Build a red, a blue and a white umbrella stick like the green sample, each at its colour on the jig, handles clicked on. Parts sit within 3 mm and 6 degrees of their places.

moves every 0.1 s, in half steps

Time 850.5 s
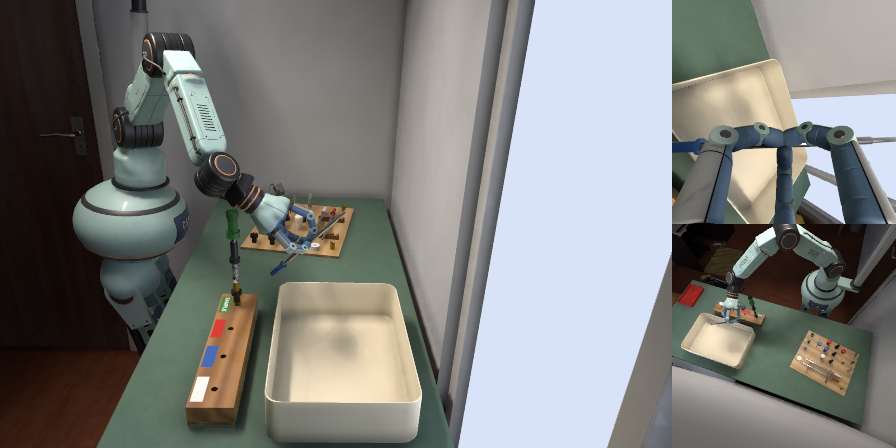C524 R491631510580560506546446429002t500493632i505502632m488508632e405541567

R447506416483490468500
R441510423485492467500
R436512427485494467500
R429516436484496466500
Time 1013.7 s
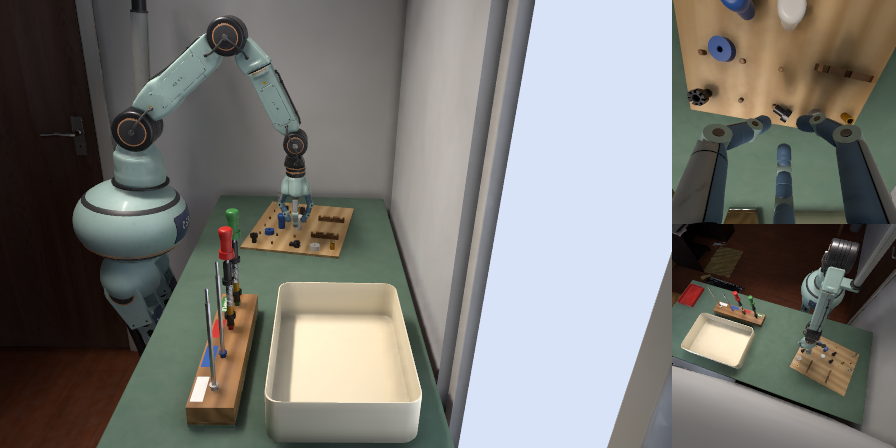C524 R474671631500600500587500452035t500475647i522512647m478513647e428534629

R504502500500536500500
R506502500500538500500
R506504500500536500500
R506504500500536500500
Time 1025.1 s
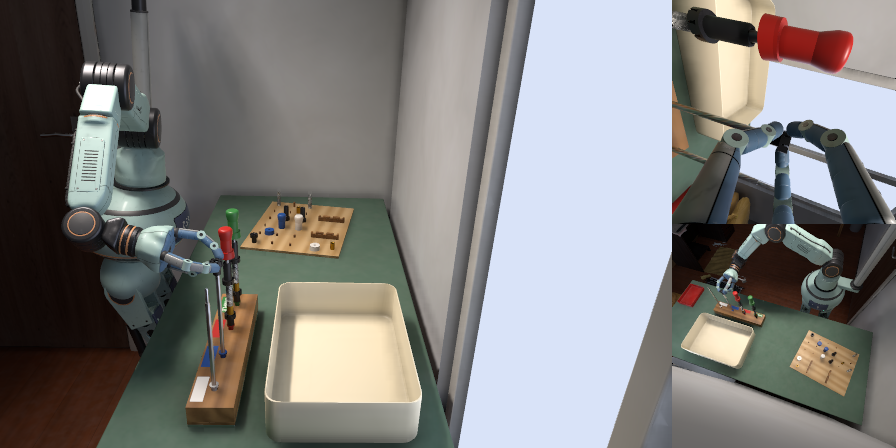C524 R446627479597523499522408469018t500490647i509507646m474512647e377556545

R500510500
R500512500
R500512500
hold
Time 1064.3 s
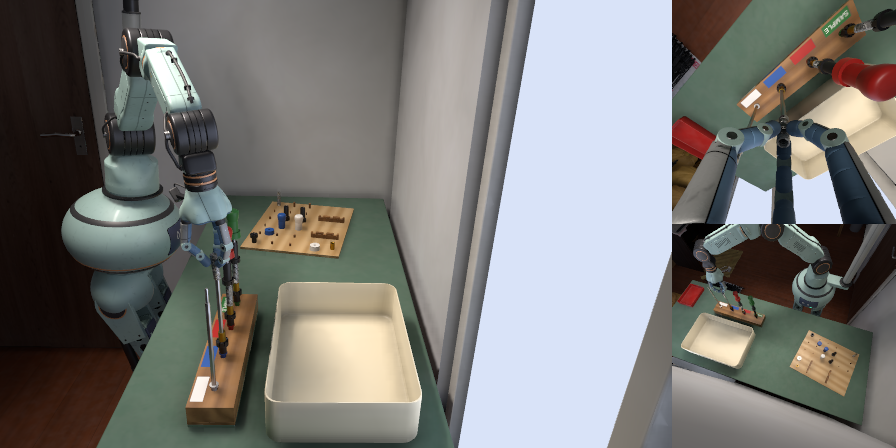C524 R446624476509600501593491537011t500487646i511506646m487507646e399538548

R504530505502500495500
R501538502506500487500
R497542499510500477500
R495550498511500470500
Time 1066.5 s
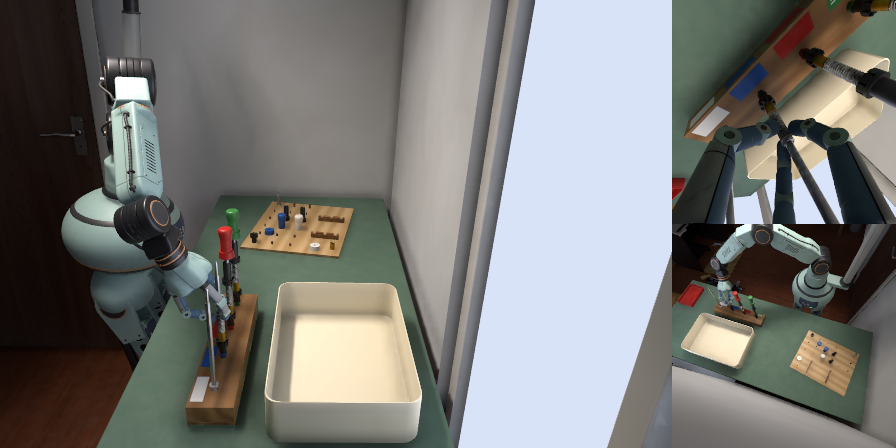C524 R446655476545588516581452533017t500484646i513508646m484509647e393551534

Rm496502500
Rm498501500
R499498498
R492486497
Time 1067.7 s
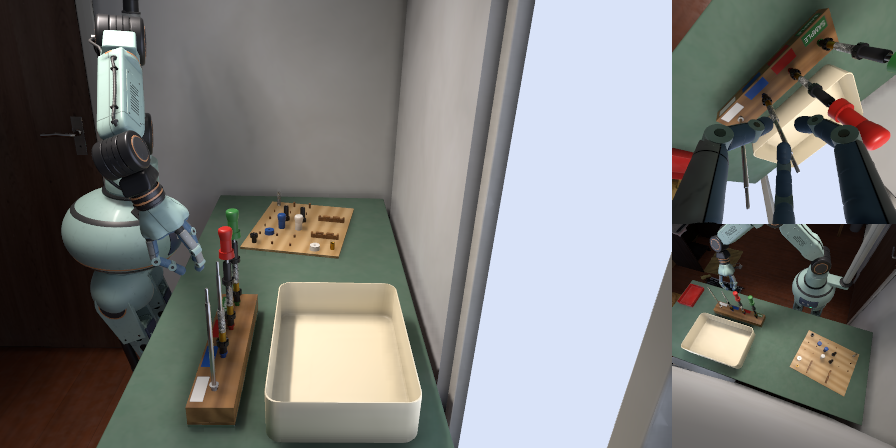C524 R432629485537592512586461533030t500477646i520511647m480511647e386529550

R477446591494500522500
R480450594496500521500
R485456597496502521500
R493464600495502519500
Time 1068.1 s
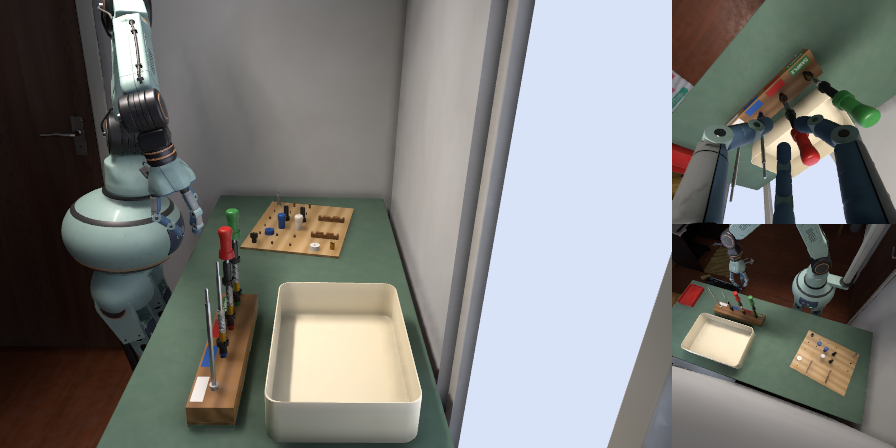C524 R427618505522597507591477533030t500477646i520511647m480511647e383515571

R498472602496500517500
R505482604499500513500
R513490607499502513500
R519500605500502511500
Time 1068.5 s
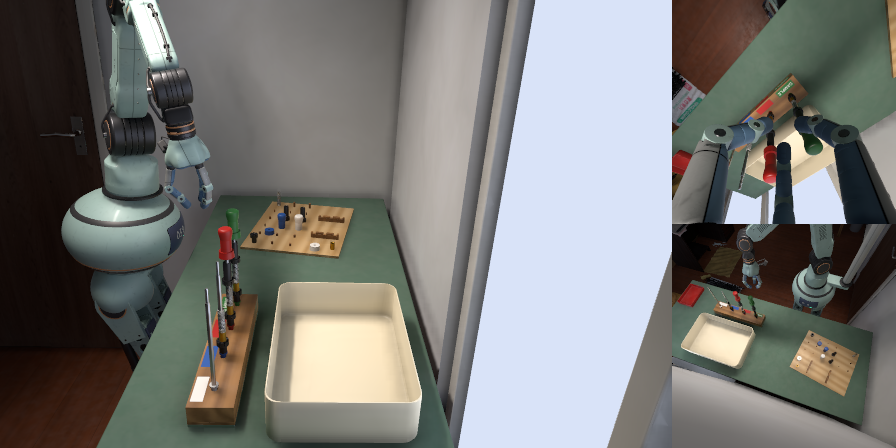C524 R427613528512599503594488533030t500477646i520511647m480511647e379509590

R524506607499502507500
R525508604499502507500
R525508604500502506500
R526512602501502504500
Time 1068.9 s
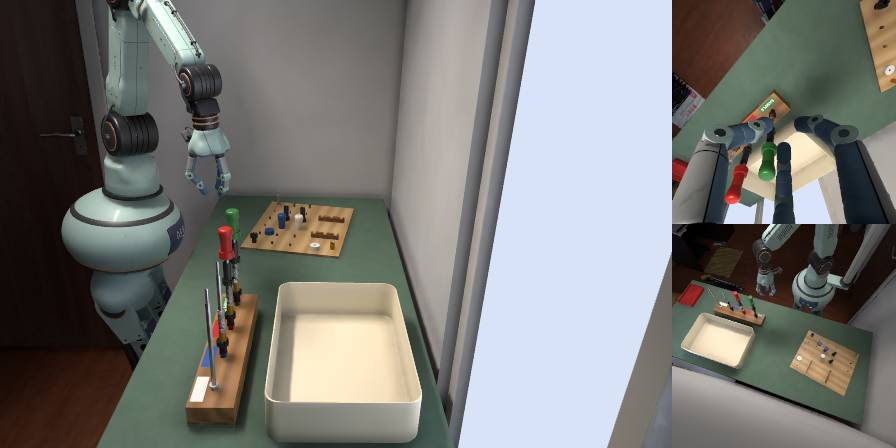C524 R432615551506600501595494531030t500477646i520511647m480511647e374506601

R526514602500502504500
R524518602500502504500
R524522602501502504500
R527524604
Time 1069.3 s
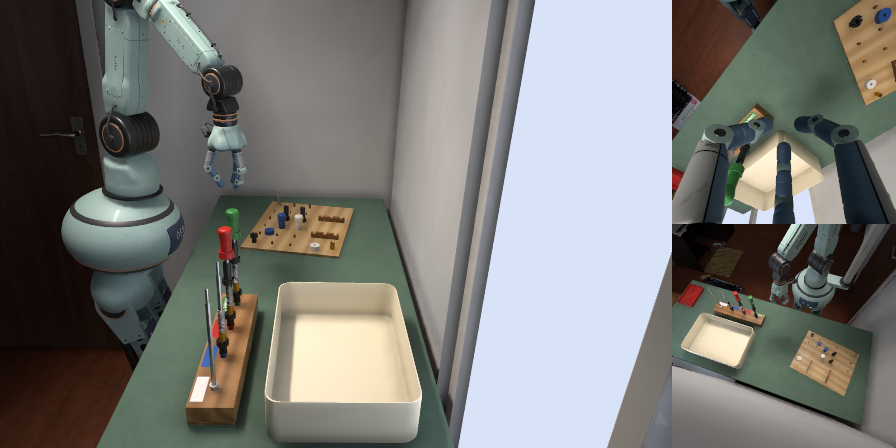C524 R437619574502600500595498530030t500477646i520511647m480511647e372506606

R526528602501502502500
R525532600
R525534600503502501500
R524536598
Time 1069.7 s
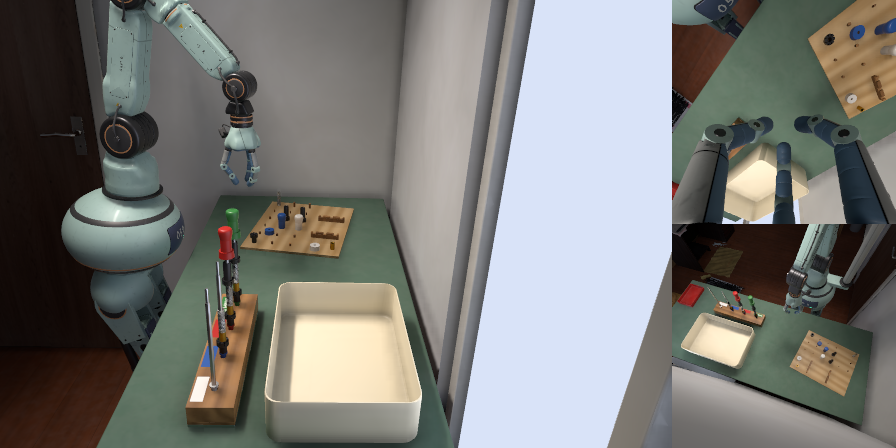C524 R442625596501600499596500528030t500477646i520511647m480511647e376507606

R524540596503502501500
R524544596
R524546598
R524548596
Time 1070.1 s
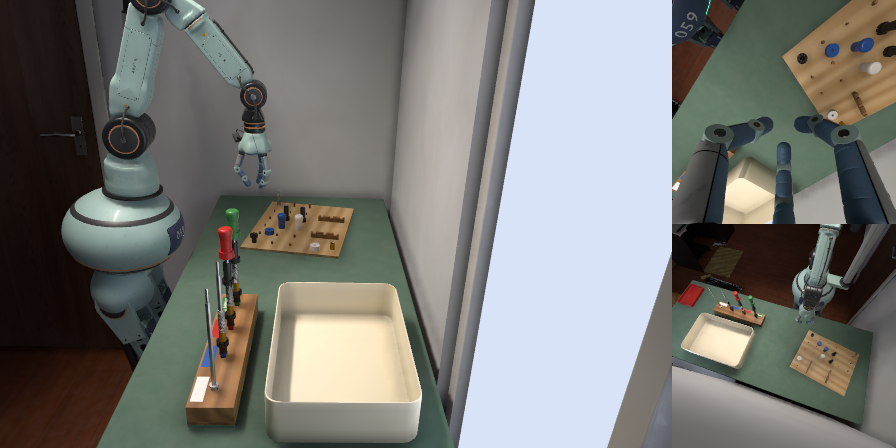C524 R447634617500600498596501527030t500477646i520511647m480511647e387509610

R524550596504502499500
R523550594
R522550592502502499500
R523550594
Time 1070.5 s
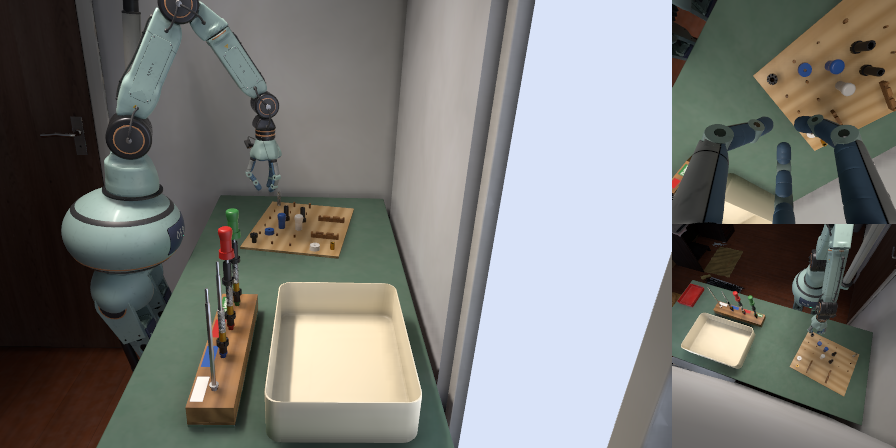C524 R451645637500600499597501526030t500477646i520511647m480511647e400515619

R523550594
R521552595
R522552592504502499500
R522554592
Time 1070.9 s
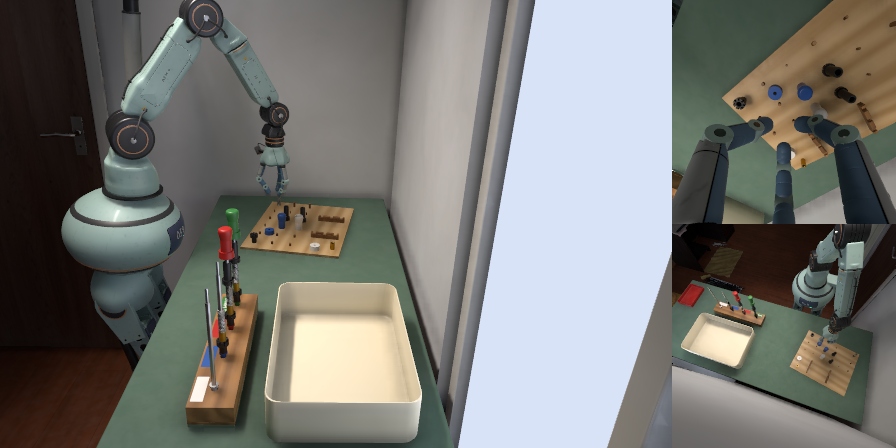C524 R456656658500600499597500525030t500477646i520511647m480511647e411524632

R520552591
R517548584
R515544574
R514534555
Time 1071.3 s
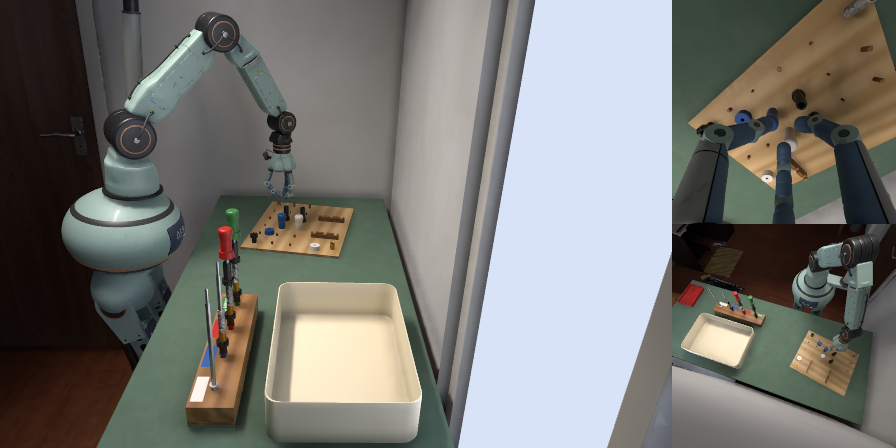C524 R459667676500600499597500525030t500477646i520511647m480511647e418534644

R509524537
R504512520
hold
hold
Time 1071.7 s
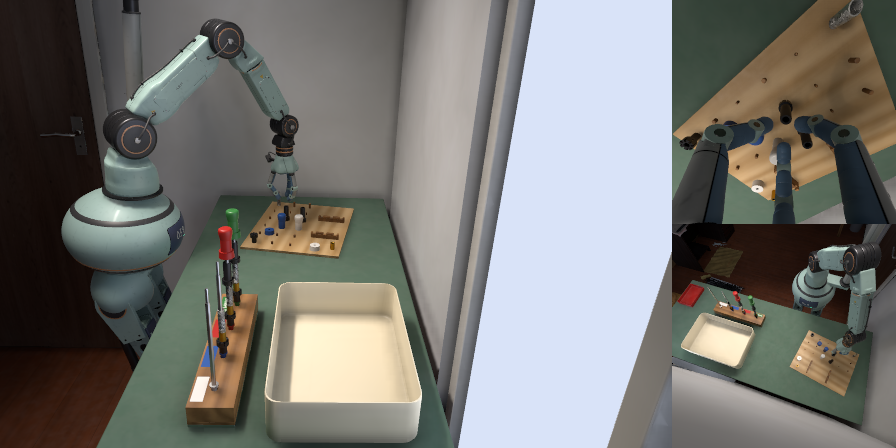C524 R460670681500600500597500525030t500477646i520511647m480511647e420538647

hold
R502512499
R504526500501500502500
R504536500
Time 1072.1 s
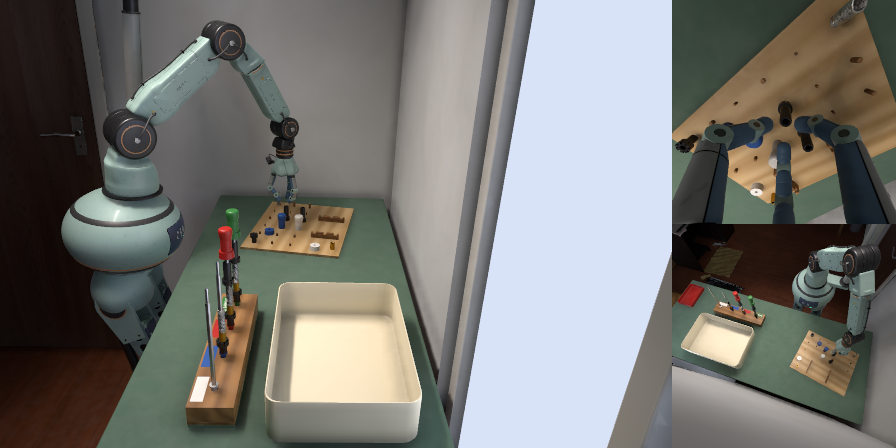C524 R461673681500600500597500525030t500477646i520511647m480511647e421540648

R502538499
R500536500
R498528501
R498516501
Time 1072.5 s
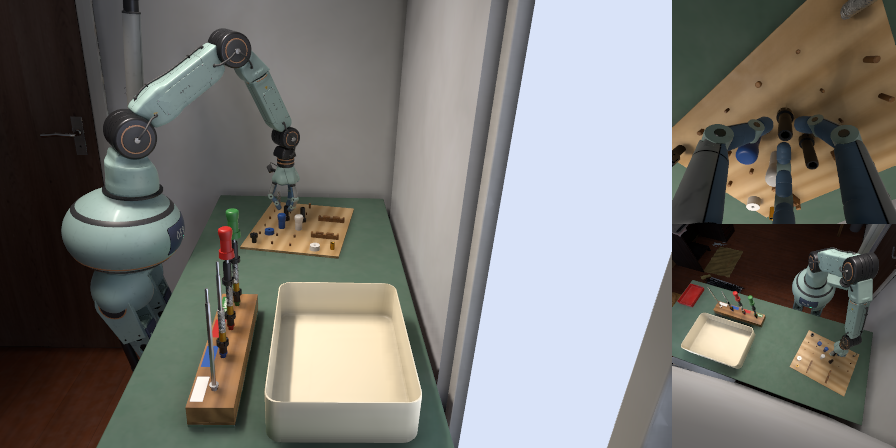C524 R461680681499600500597501525030t500477646i520511647m480511647e424545650

hold
hold
Rt500504501i496498500m505498500
hold
Rt500504500i495498500m505497500
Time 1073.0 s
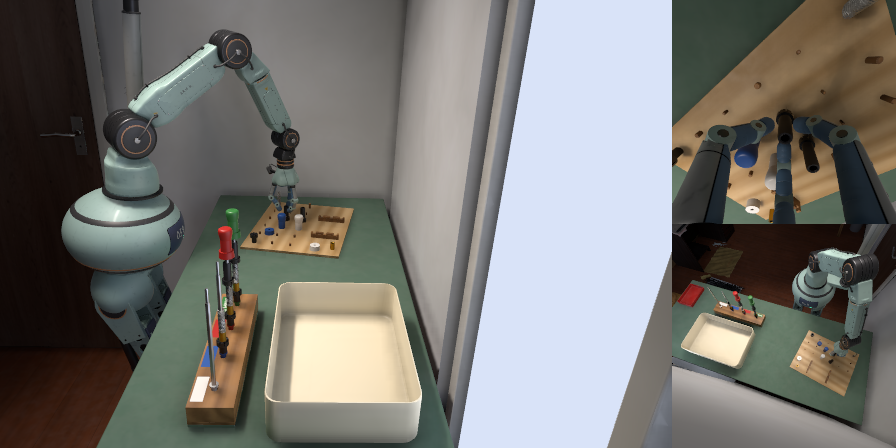C524 R461681681500600500597500525024t500480647i517510647m483510647e424545650

Rt500506500i495498500m505497500
Rt500506500i495498500m505497500
Rt500505500i496497500m505497500
Rt500501499i499499499m501499499
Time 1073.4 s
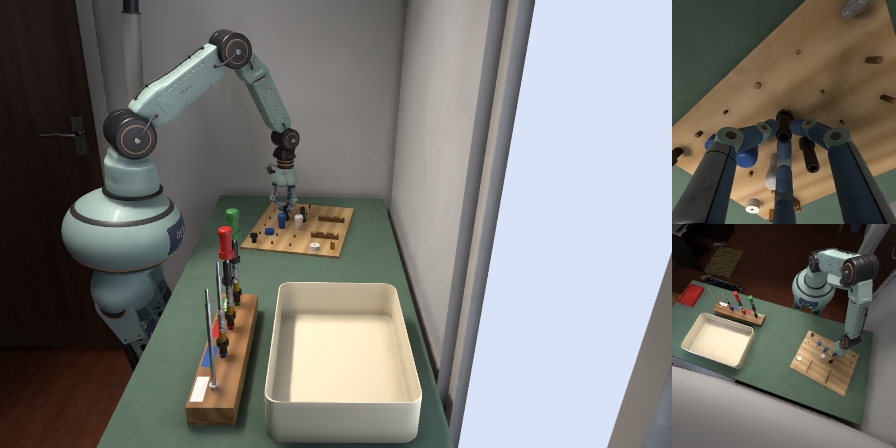C524 R461681681500600500597500525015t500485647i513508647m487508647e424545650

Rt500504498i495497497m505497497
Rt500507496i491495494m509494494
Rt500510495i489493493m512493493
Ri490493495m511493494
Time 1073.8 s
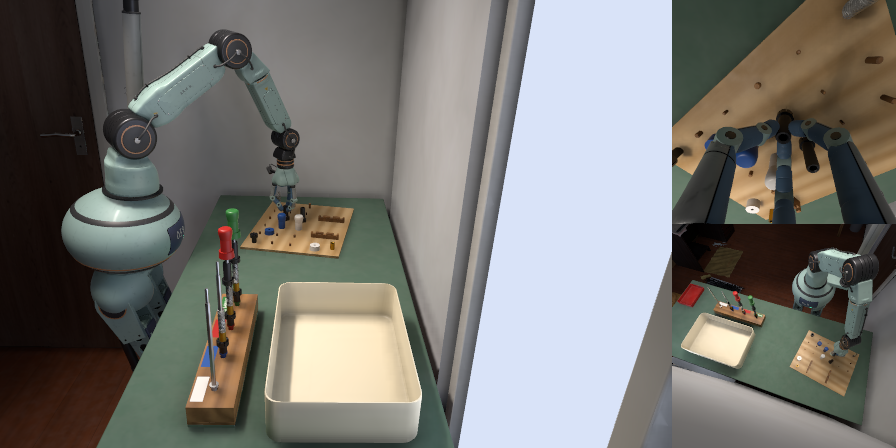C524 R461681681500600500597500525012t500486646i512508646m488507646e424545650

Rt500509496
hold
hold
R500484500
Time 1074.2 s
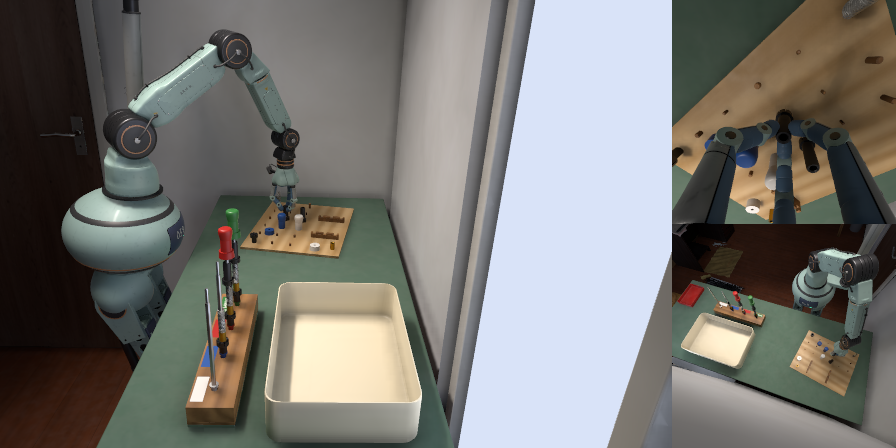C524 R461681681500600500597500525012t500486646i512507646m489507646e424545650

R502464499
R501442497
R500426489
R503418471
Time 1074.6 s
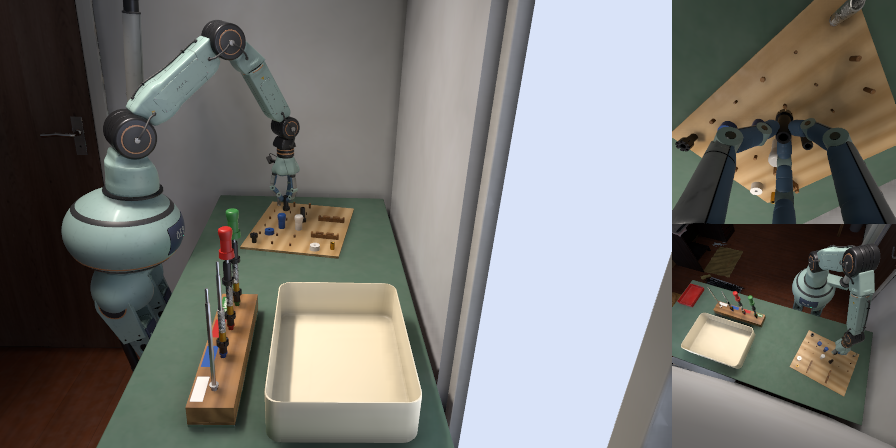C524 R461669680500600500597500525012t500486646i512507646m489507646e420537646

R508418449
R509428432
R510438418
R512442411498498501500
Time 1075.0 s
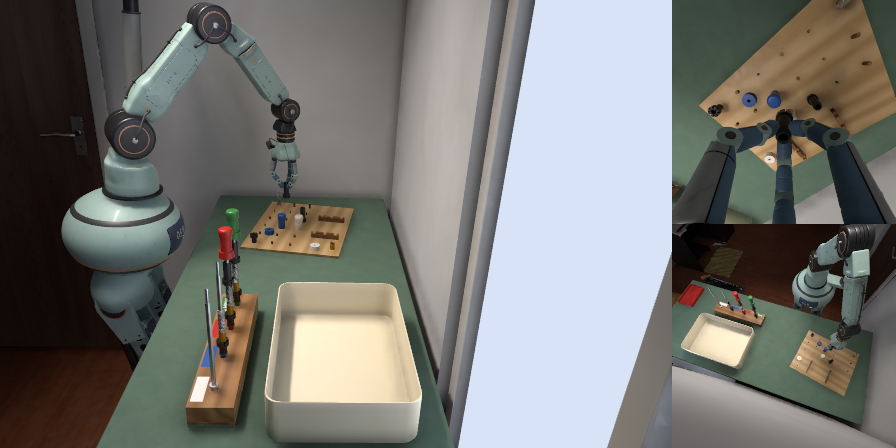C524 R463652666500600501597500525012t500486646i512507646m489507646e413526634

R512446411
R513448410
R513448410m509493495
R510450407498498501500
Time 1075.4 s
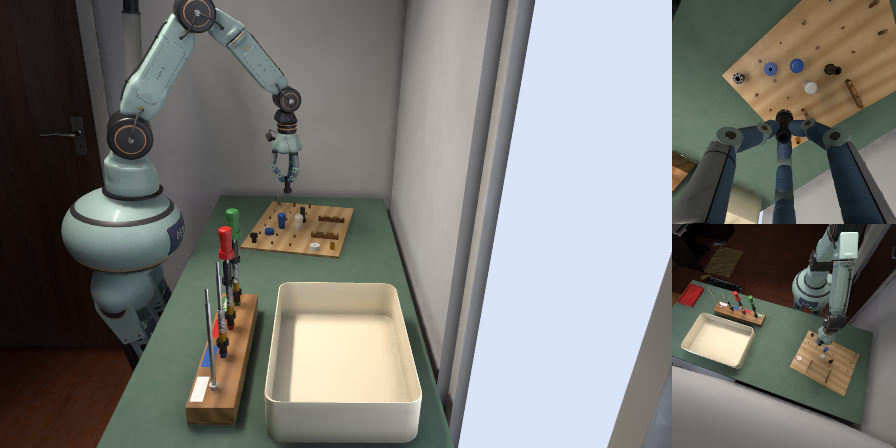C524 R466640646500600501597500526012t500486646i512507646m488507646e407519622

R509454406
R510456403497498499500
R510460403
R510462401498498501500
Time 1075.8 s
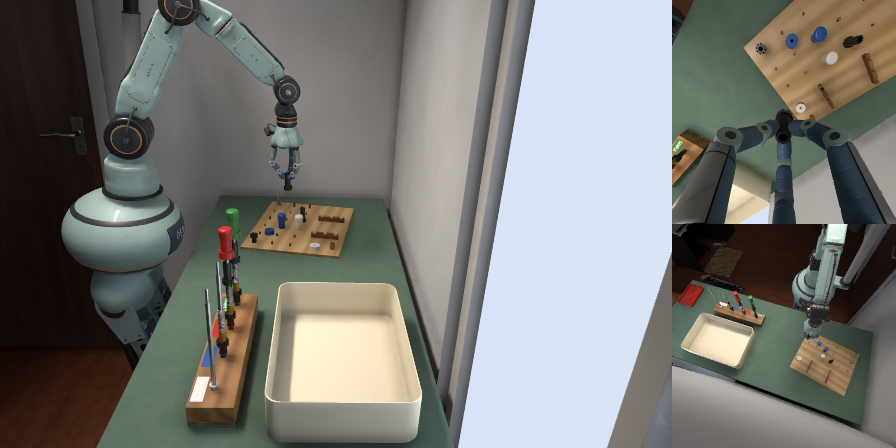C524 R468632628500600501596499527012t500486646i512507646m488507646e400514613

R509464399
R506468398498498501500
R506472398
R506474398498498501500
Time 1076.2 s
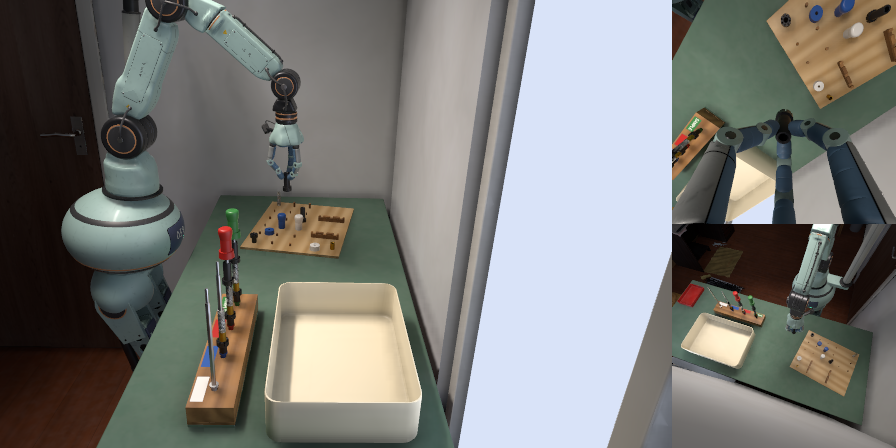C524 R470623603500600501596500529012t500486646i512507646m488507646e397513606

R506476398498496501500
R504478397
R503480395497498499500
R501482396498498501500
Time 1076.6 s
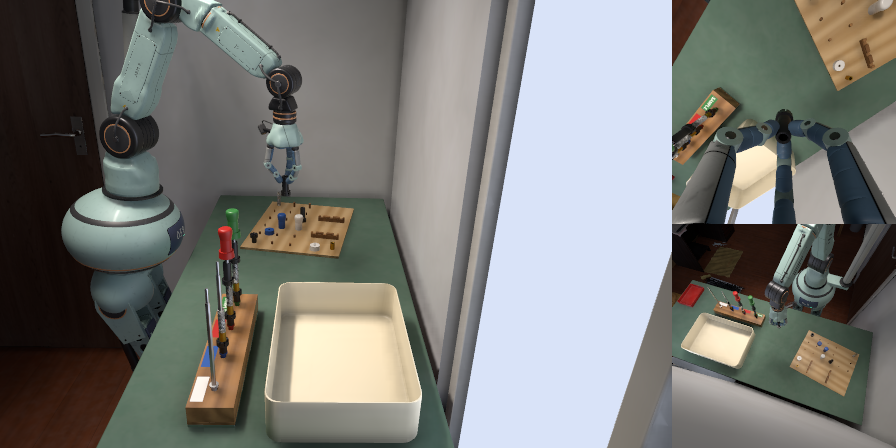C524 R471618580500600501595499531012t500486646i512507646m488507646e397513599

R499484397498498501500
R499484397498498501500
R497486396498496501500
R496488394
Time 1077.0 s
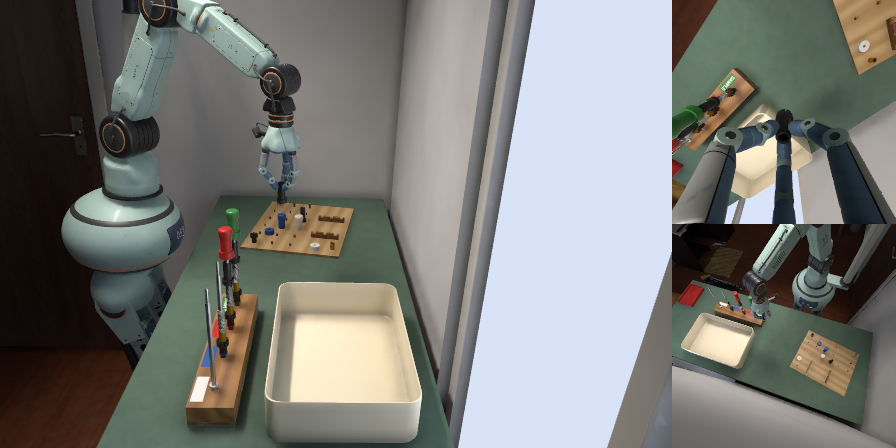C524 R470614557500600501594500533012t500486646i512507646m488507646e400515591

R494488395
R491490393497498499500
R487492398
R482492397498498501500
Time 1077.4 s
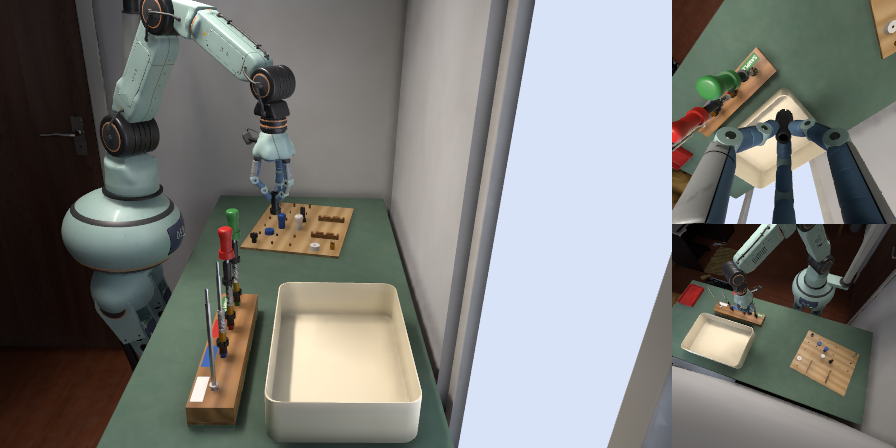C524 R469612537500600501594499534012t500486646i512507646m488507646e403519581

R480492396498498501500
R475494396
R470494400m509492495
R467494401498498501500
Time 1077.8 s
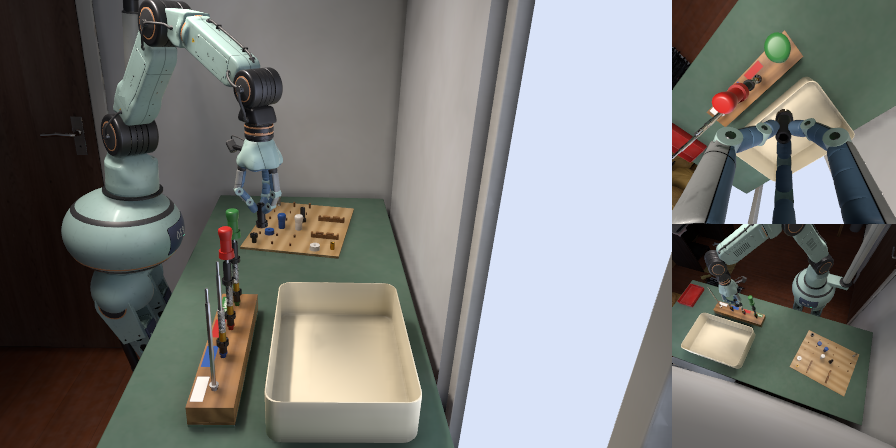C524 R463611511500600500593500535012t500486646i512507646m488507646e404525570

R462496401
R461498404
R460496406
R461496414
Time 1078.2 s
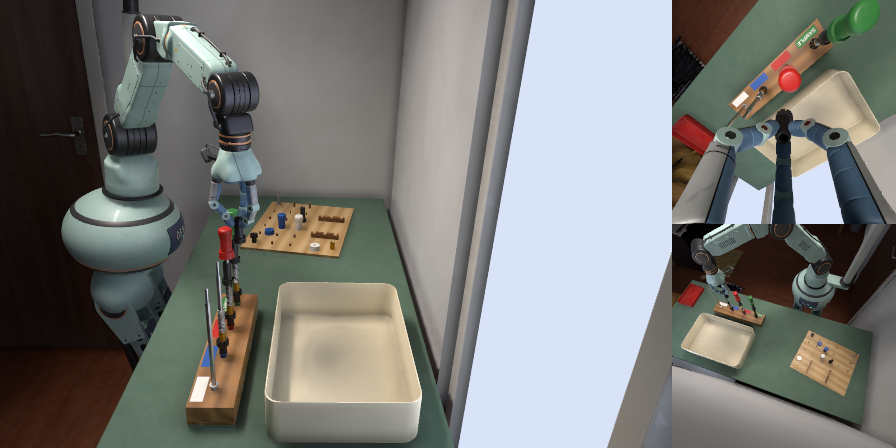C524 R455610489500600500593500537012t500485647i512507646m488506647e403532557

R465498424
R475500443i492492495
R484500459
R492500480
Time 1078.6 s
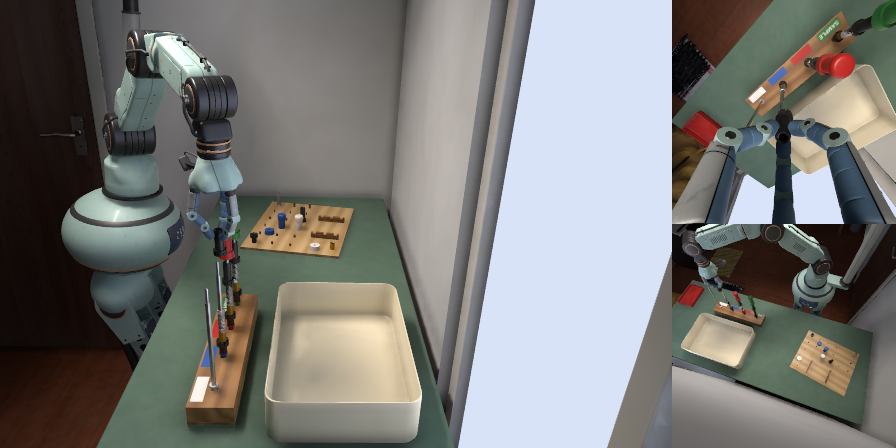C524 R449609476500600500593500536012t500485647i512507646m488506646e402539549

hold
hold
hold
R500504504499500503500
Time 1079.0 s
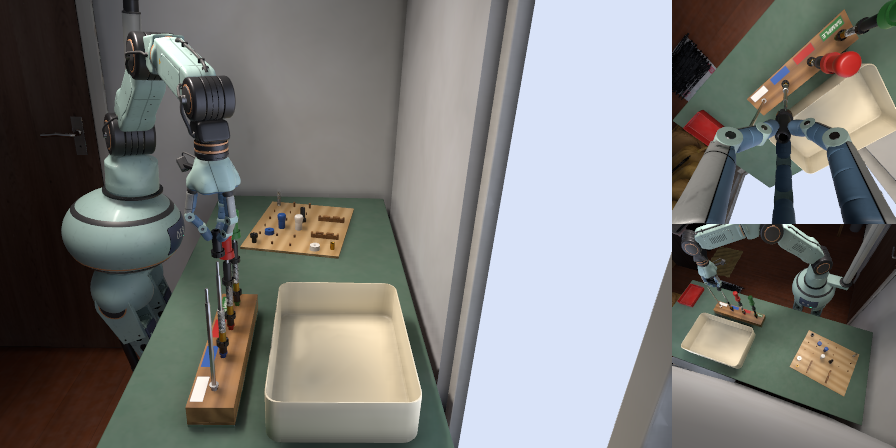C524 R449609475500600500593500536012t500485647i512507646m488506646e402539548

R499508507
R499510507498500505500
R499512507498500505500
R500516506
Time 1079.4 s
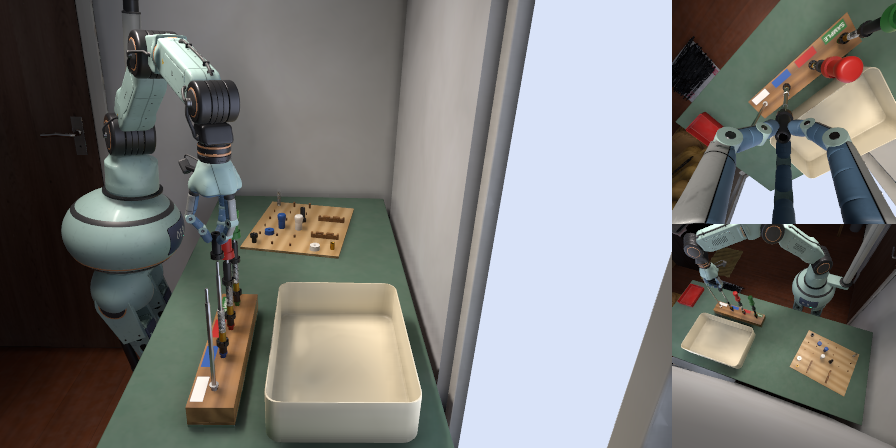C524 R448612477497600498593504536012t500485647i512507646m488506646e403539550

R499518503
R500524500
R500532500
R500538500
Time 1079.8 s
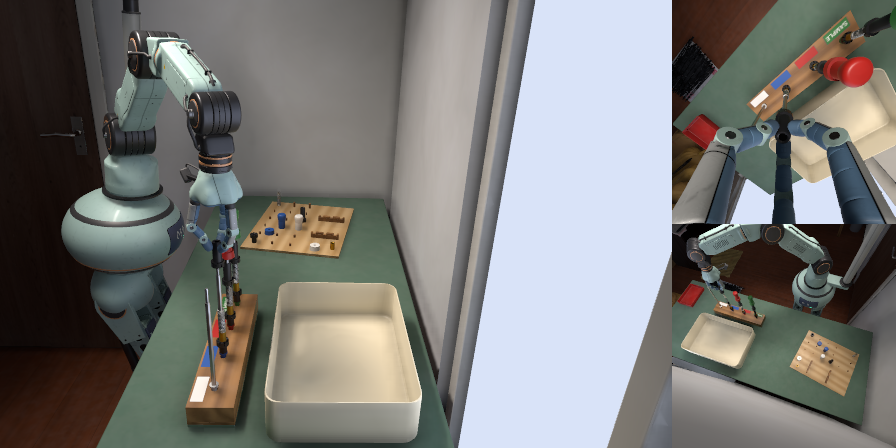C524 R448617477497600498593504536012t500485647i512507646m488506646e403539549

R500542500
R500546500
R500552500
R500558500
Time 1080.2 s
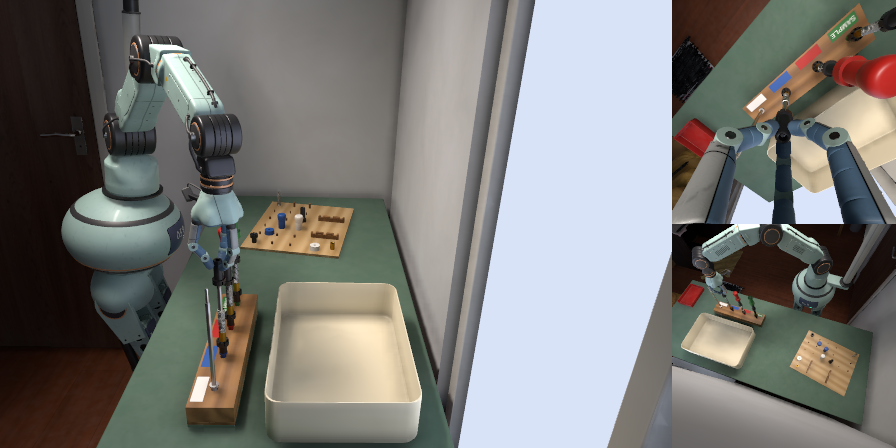C524 R448627477496600498593504536012t500485647i512507646m488506646e404542548

R500562500
R500554500
R500540500
R500522500
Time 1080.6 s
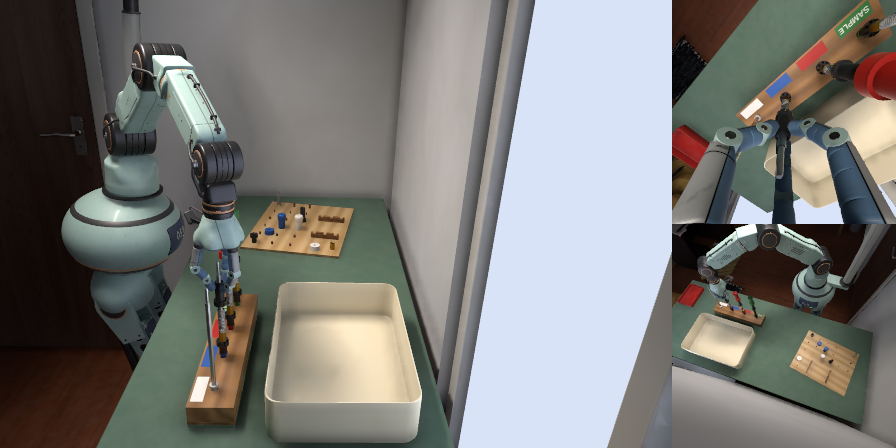C524 R448639477496600499593504536012t500485647i512507646m488506646e406545546

hold
hold
hold
Rt500505498i496497498m504496498
Rt500501500i499500500m501500500
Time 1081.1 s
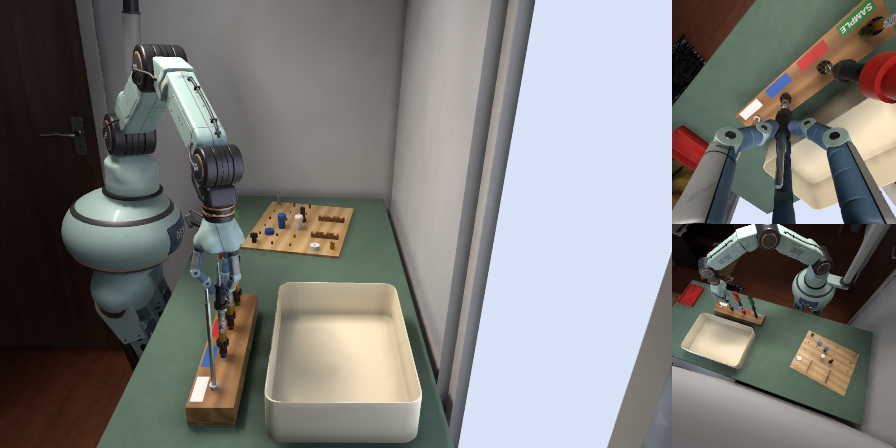C524 R448640477497600498593504536013t500485647i512507646m488506647e406545545

Rt500498500i502501500m498501500
Rt500496500i504502500m496502500
Rt500490499i509505499m490505499
Rt500485499i513507499m486508499
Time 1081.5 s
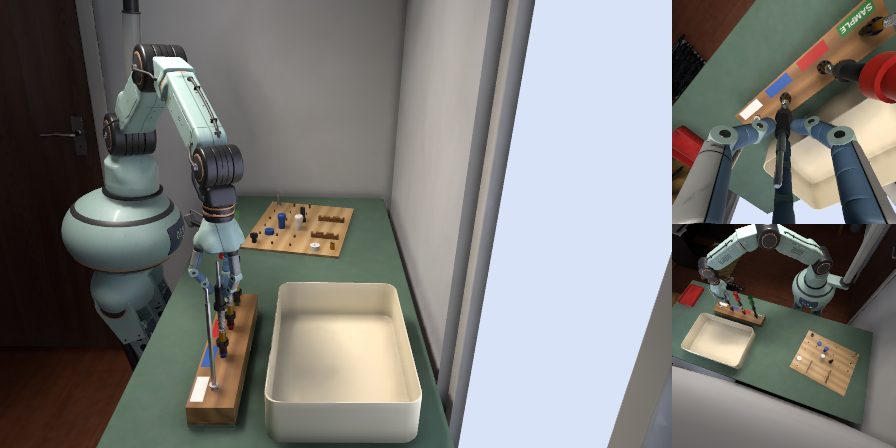C524 R448640477497600498593504536026t500478647i518510646m482510646e406545545

Rt500489500i511506500m489507500
Rm494504500
Rt500499500
hold
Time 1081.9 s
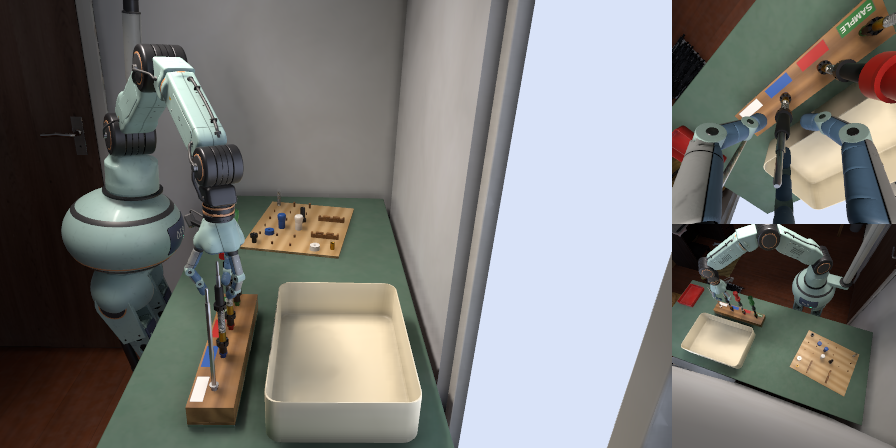C524 R448640477497600498593504536045t500469647i526515646m474515646e406545545

R500490500
R501474502
R503452501
R503430501
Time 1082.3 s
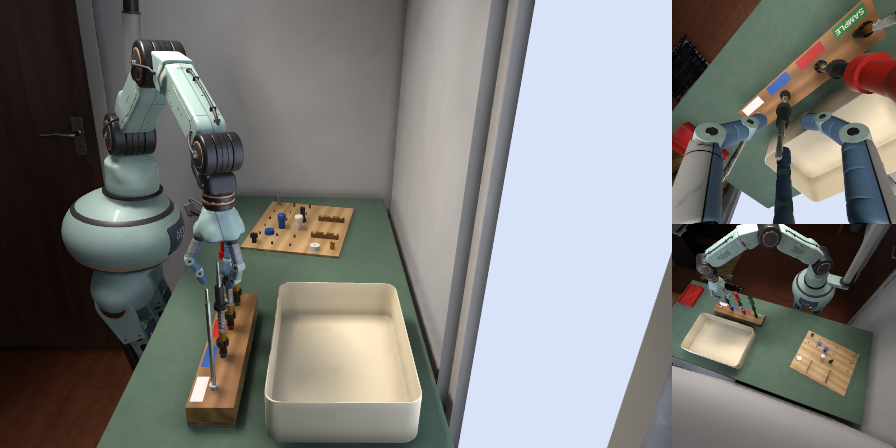C524 R449632477497600498593504536045t500469646i527515646m474515646e405543547

R503416512500496500500
R501410530500492500500
R500416554502486499500
R498426574504480499500
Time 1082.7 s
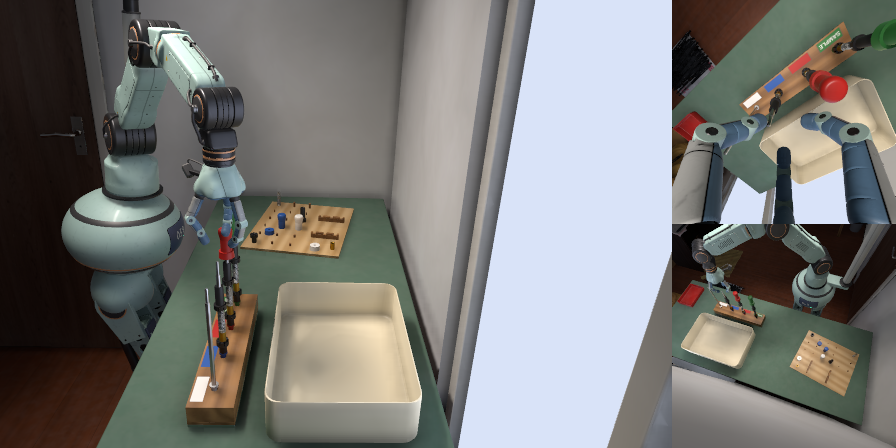C524 R449613486498600498590503544045t500469646i527515646m474515646e402534555

R497444588502478499500
R497458598502478499500
R497474605504480499500
R496492607504480499500
